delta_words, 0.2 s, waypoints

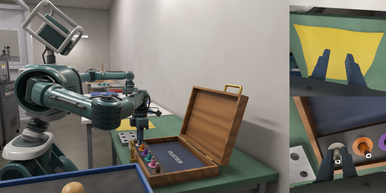R -19 341 849, 0 100 0, 29 0 -96, 15. L -106 274 1391, 2 97 -25, 99 1 11, 30. Base. Camera 387, 0 15 99, 100 -1 0

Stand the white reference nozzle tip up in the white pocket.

R right 0 tipaway 0 open 12 L left 1 down 7 cw 1 B499500500
